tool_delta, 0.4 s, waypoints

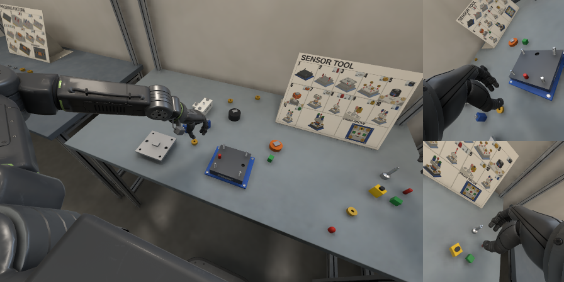R 599 426 261, -1 100 0, 60 1 80, 30, tips 13 18 104, 20 60 105, 5 60 105, -8 34 56, -18 33 50. L -47 461 412, 3 100 0, -79 2 -62, 24, tips 13 -21 104, 20 -57 106, 5 -58 105, -8 -34 55, -18 -33 50. Base. Head 22 50. Camera 593, 0 77 64, 100 0 0

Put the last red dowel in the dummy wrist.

R435538599499499509501t500500500i500501500m500500500r500500500l500500500 L472515498499499501501r500500500l500500499
